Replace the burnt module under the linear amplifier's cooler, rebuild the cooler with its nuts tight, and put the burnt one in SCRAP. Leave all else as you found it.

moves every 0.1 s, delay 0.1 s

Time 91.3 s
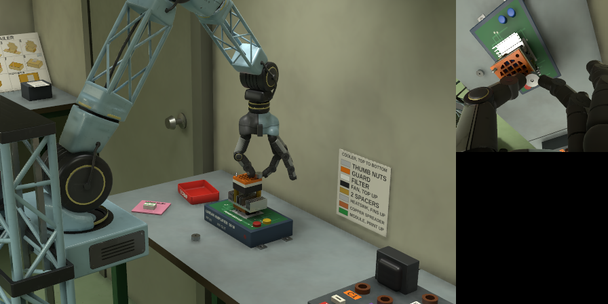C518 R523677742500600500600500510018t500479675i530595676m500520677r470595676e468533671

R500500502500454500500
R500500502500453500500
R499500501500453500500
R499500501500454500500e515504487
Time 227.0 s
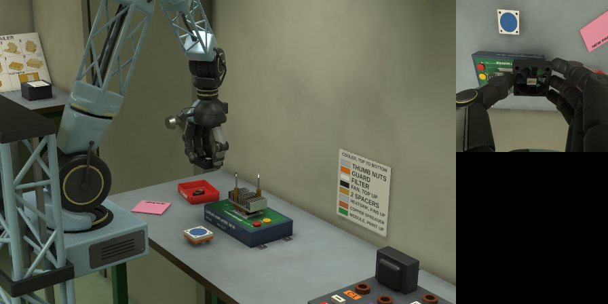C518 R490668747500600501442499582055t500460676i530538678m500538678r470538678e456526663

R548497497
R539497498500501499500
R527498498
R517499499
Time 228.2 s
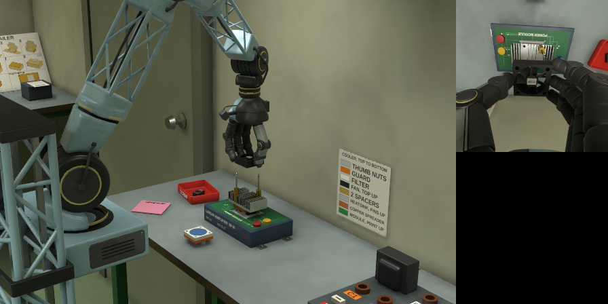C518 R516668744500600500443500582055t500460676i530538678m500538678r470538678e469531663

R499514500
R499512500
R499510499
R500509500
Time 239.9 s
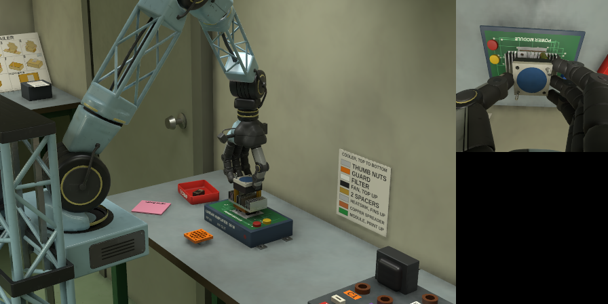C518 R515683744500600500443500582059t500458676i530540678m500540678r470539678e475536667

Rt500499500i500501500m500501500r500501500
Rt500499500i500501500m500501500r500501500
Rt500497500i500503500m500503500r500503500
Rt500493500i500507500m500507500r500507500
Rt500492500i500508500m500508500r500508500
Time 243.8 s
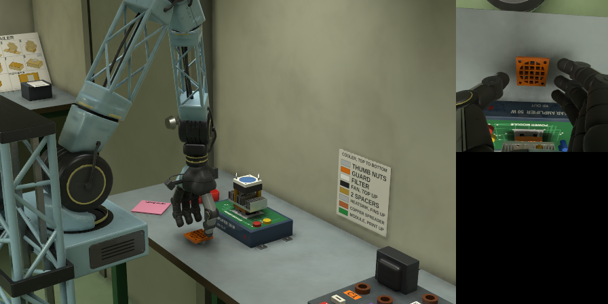C518 R480709720500600500444500583076t500450676i530548678m500548678r470548678e466533674

R501515500500499500500t500502500i500498500m500498500r500498500
R500512499t500505500i500495500m500495500r500495500
R500508500t500509500i500491500m500491500r500491500
R500504500t500511500i500489500m500489500r500489500
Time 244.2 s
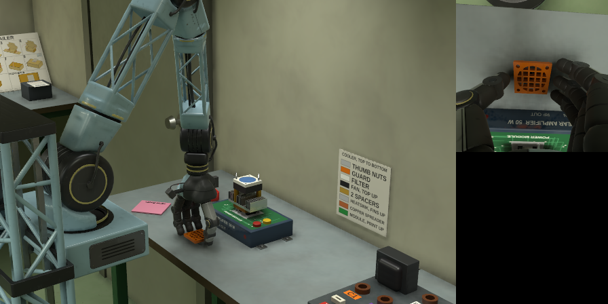C518 R480715720500600500443500582070t500452676i530545678m500545678r470545678e469537679

Rt500503500i500499500m500499500r500499500
Rt500504500i500498500m500498500r500498500
Rt500506499i500497499m500498499r500498499
Rt500508499m500496499r500496499
hold
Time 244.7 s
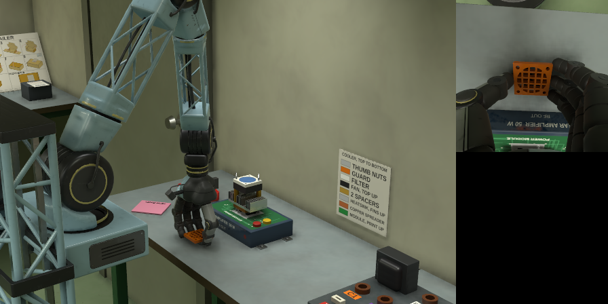C518 R480715720500600500443500582057t500459676i530539678m500539678r470539678e469537681

Rt500508499i500495500m500495500r500495500
hold
hold
hold
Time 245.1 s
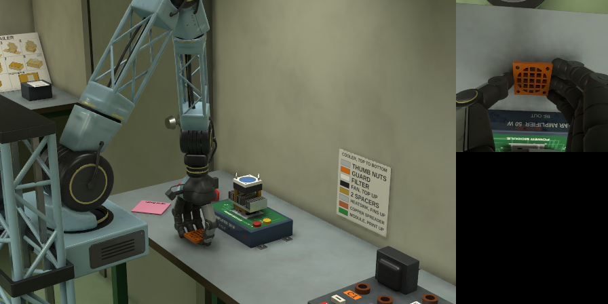C518 R480715720500600500443500582056t500459676i530539678m500539678r470538678e469537681

R500495500
R500488500
R500481499
R500476499
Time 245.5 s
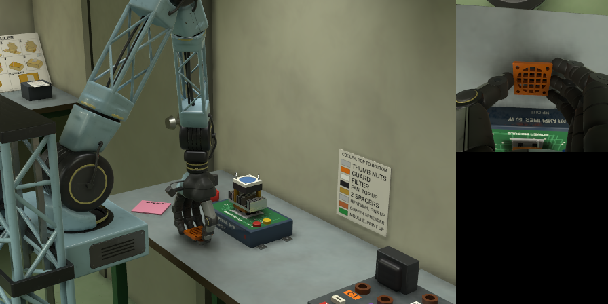C518 R480712720500600500443500582056t500459676i530538678m500539678r470538678e468536678

R500467500
R501457500
R504450502
R508449505
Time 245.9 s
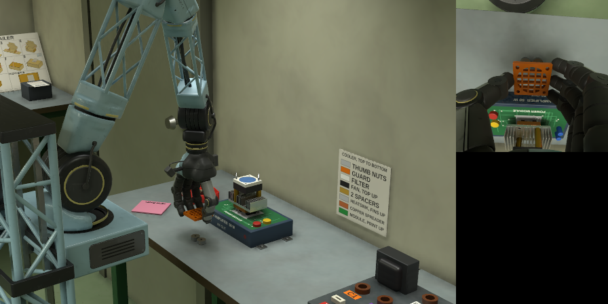C518 R481693721501600500443500582056t500459676i530538678m500539678r470538678e458526662

R516454511
R525462517
R536473524
R544481530
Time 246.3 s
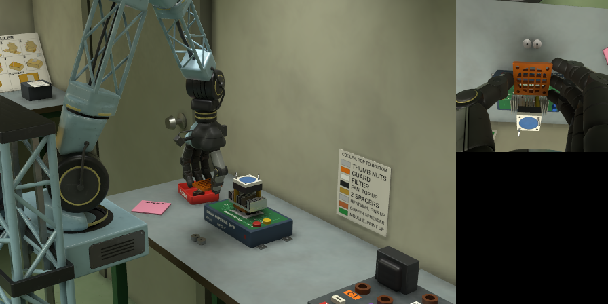C518 R491676728500600500443500582056t500459676i530538678m500539678r470538678e453523656

R546486532
R544489530
R538491525
R531493521
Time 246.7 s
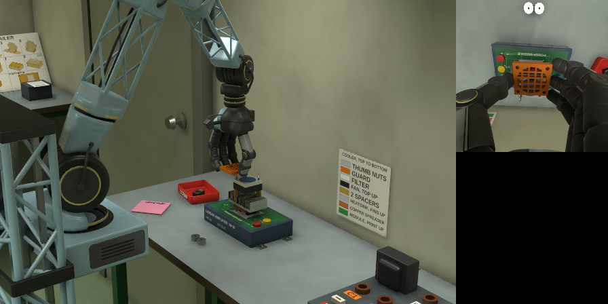C518 R509671740499600500443500582056t500459676i530538678m500538678r470538678e465529661

R521494515
R513496509
R507498504
hold
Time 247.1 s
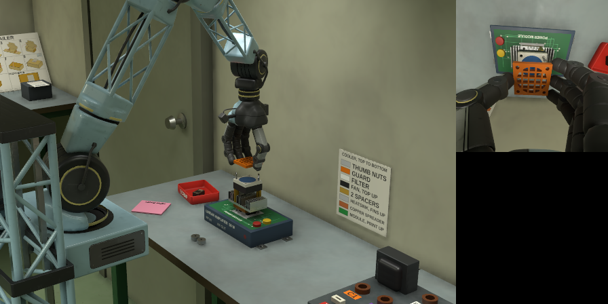C518 R516669745500600500443500582056t500459676i530538678m500538678r470538678e470532663

hold
hold
R498506498500501500500
R496513497
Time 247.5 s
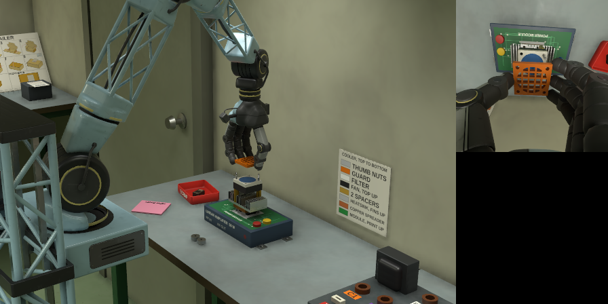C518 R516670745500600500443500582056t500459676i530538678m500539678r470538678e470532663

R497516498
R499515500
R499513500
R499510500
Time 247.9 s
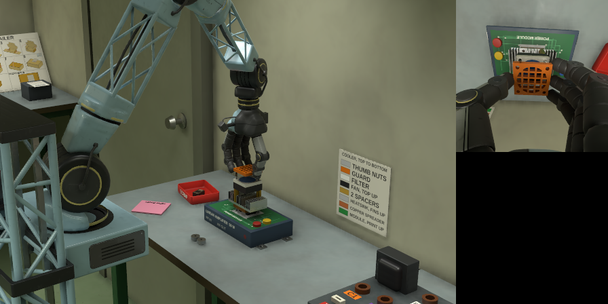C518 R515676744500600500444500583056t500459676i530538678m500538678r470538678e472533665

R500509500
R500508500
R500505500
hold
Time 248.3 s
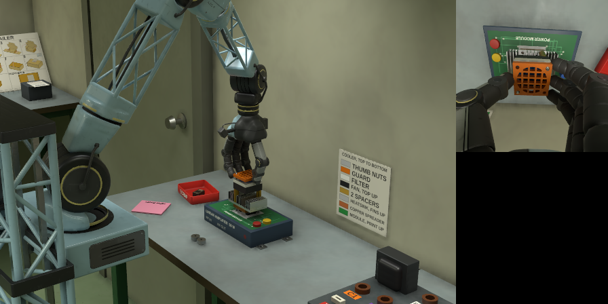C518 R515679744500600500444500583056t500459676i530538678m500538678r470538678e474534666

hold
hold
R500503500
R500505500
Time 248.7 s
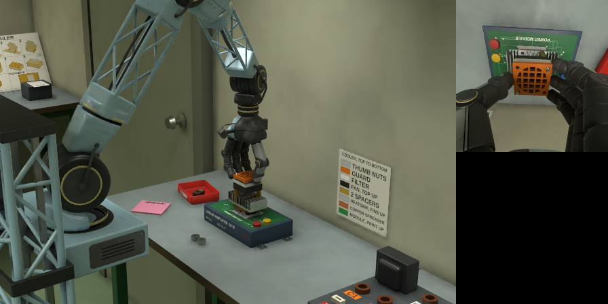C518 R515680744500600500444500583056t500459676i530538678m500539678r470538678e474535667

R500504500
hold
hold
hold
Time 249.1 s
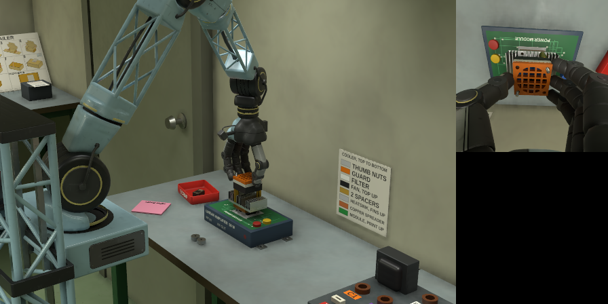C518 R515681744500600500444500583056t500459676i530538678m500538678r470538678e474535667

Rt500506499i500497499m500497499r500497499
Rt500502500i500499500m500499500r500499500
Rt500499500i500501500m500501500r500501500
hold
Rt500499500i500501500m500501500r500501500
Rt500499500i500501500m500501500r500501500
Rt500497500i500503500m500503500r500503500
Rt500493500i500507500m500507500r500507500
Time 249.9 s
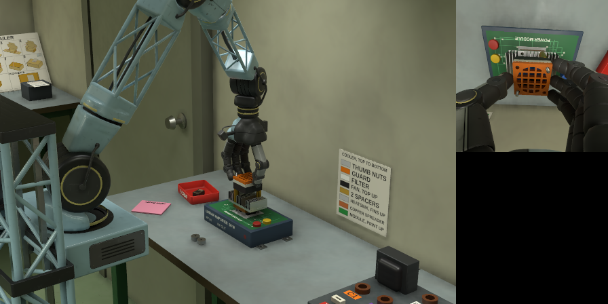C518 R515681744500600500444500583061t500457676i530540678m500541678r470540678e474535667

Rt500492500i500508500m500508500r500508500
hold
Rt500497500
hold
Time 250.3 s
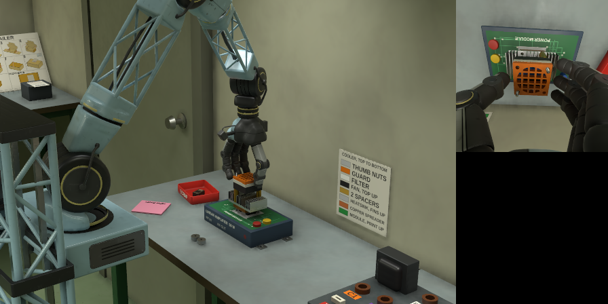C518 R515681744500600500444500583075t500450676i530548678m500548678r470548678e474535667

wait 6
R500492500
R500485500
R500482499
R500485499
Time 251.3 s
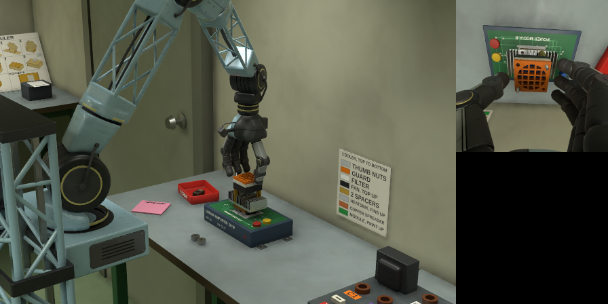C518 R515677744500600500444500583075t500450676i530548678m500548678r470548678e472533665

R500491500
R500497500
hold
hold
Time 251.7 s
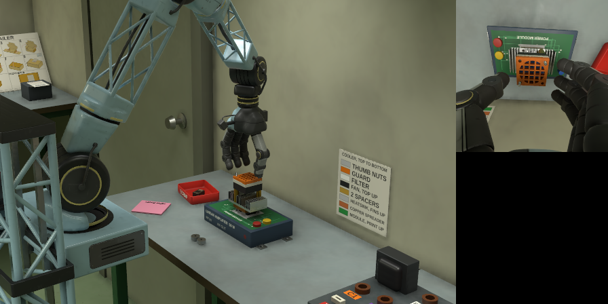C518 R515674744500600500444500583075t500450676i530548678m500548678r470548678e471532664

Rt500499500i500501500r500501500
Rt500493502i500511501m500507501r500511501
Rt500479504i500531500m500520503r500531500
Rt500467502i500551494m500533502r500551494
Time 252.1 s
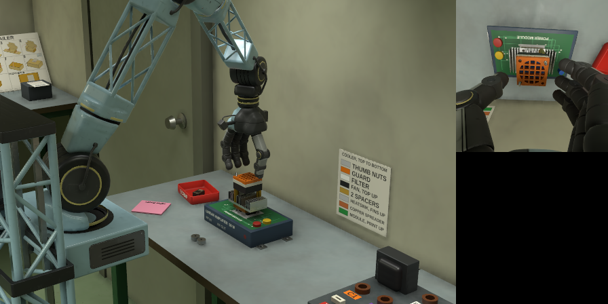C518 R515674744500600500444500583091t500442678i530561680m500557680r470561680e471532664

Rt500469499i500555484m500533498r500555484
Rt500476496i500538484m500522496r500538484
Rt500486496i500522486m500510497r500522486
Rt500493498i500513490m500504499r500513490
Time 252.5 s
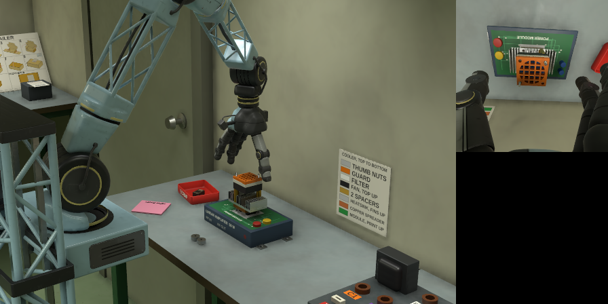C518 R515674744500600500444500583153t500412677i530614665m500588678r470614665e471532664

Rt500497499
R499500499t500501500m500497500
R496500497500494500500t500505500m500493500
R492499493500487500500t500508500i500501499m500491500r500501499
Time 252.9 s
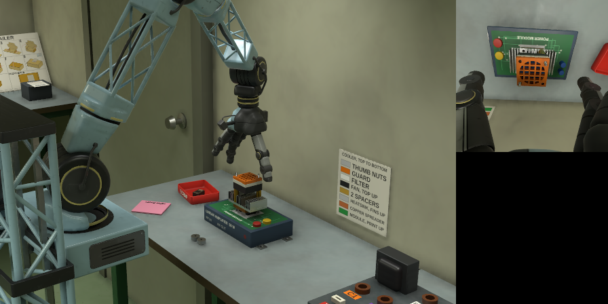C518 R514674744500600500441500580153t500410676i530624658m500586678r470624658e471532664

R486499488500477500500t500510500m500491500
R481499483500469500500t500510500m500490500
R476499479500462499500t500509500m500490500
R473499477500457500500t500507499m500490500e491491476
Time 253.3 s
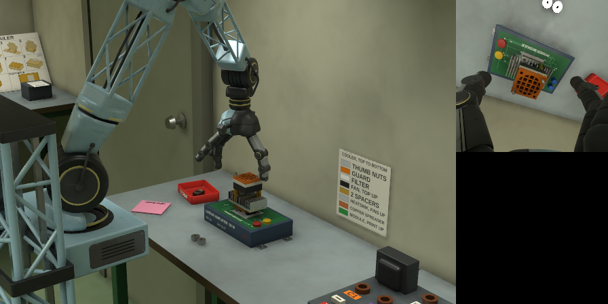C518 R508673738500600500416500554132t500420677i530625657m500575678r470625657e469530659

R472499476499456500500t500506499m500489500e492492476
R473499476499456500500t500506499m500489500
R472500477500456500500t500507500m500489500
R471502476500456501500t500508500m500489500
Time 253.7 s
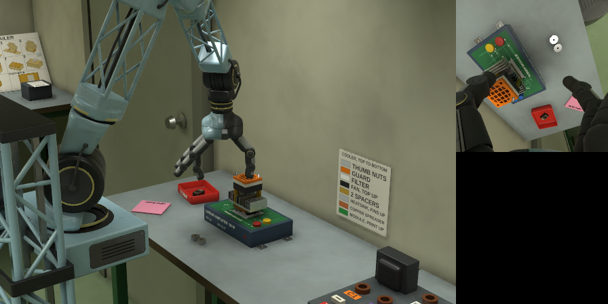C518 R494673727501600501402501481108t500429676i530625657m500560678r470625657e462525647

R474508477499458501500t500509500m500489500
R477521480499462501500t500509500m500489500
R482535485499470501500t500509500m500489500
R489546491500482501500t500509500m500488500
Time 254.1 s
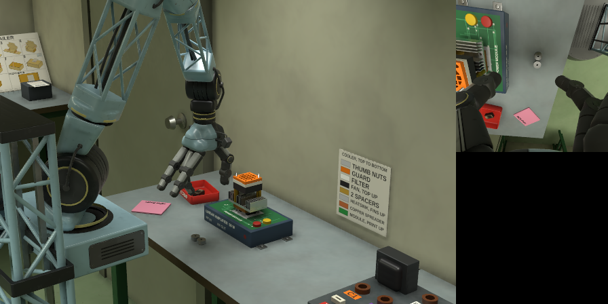C518 R484682718500600500428500431085t500439676i530625657m500547678r470625657e465526643

R494551496500492500500t500510500m500488500
R497550499500497500500t500509500m500488500
R499543500t500509500m500494500
R500531500t500510500m500495500
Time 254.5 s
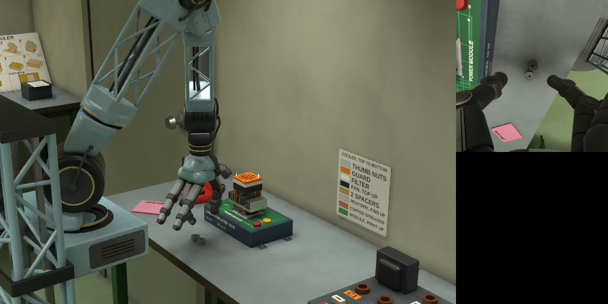C518 R482703717499600500434500425062t500449676i530625657m500534678r470625657e480536655

R500519500t500511500m500496500
R500508500t500512500
Rt500512500
Rt500501499m500497499
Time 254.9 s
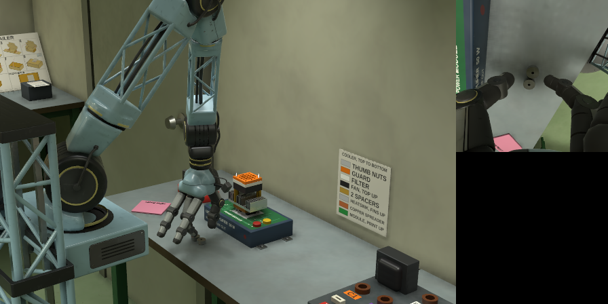C518 R482709717500600500434500425045t500462676i530625657m500530678r470625657e482538660

Rt500503499i500496503m500493498r500497503
R500501500500501500500t500503500i500500501m500500501r500500501
R499506500500504500500t500505500i500501499m500502501
R498510500500506500500t500504500r500501499
